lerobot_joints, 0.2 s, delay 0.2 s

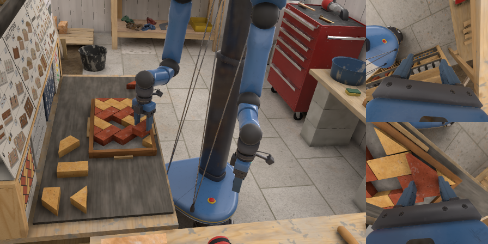R joints -21 12 97 0 -110 16, 476 -61 104, 0 0 -100, -9 100 0, 56. L joints 30 16 90 0 -106 -102, 473 442 91, 0 0 -100, 95 30 0, 66. Torso joints 716. Base. Camera 1415 831 971, -68 -49 -54, -63 77 10
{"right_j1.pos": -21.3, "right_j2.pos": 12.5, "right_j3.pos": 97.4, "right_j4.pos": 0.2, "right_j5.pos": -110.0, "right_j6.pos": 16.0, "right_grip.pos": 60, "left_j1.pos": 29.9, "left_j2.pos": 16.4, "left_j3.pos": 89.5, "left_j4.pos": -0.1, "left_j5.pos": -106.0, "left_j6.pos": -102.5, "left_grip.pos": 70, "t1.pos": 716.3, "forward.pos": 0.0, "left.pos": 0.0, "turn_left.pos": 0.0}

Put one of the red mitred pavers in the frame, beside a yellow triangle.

{"right_j1.pos": -21.6, "right_j2.pos": 12.1, "right_j3.pos": 97.1, "right_j4.pos": -0.5, "right_j5.pos": -109.0, "right_j6.pos": 16.1, "right_grip.pos": 41, "left_j1.pos": 30.0, "left_j2.pos": 16.4, "left_j3.pos": 89.6, "left_j4.pos": -0.1, "left_j5.pos": -106.0, "left_j6.pos": -102.5, "left_grip.pos": 70, "t1.pos": 716.4, "forward.pos": 0.1, "left.pos": 0.0, "turn_left.pos": 0.0}
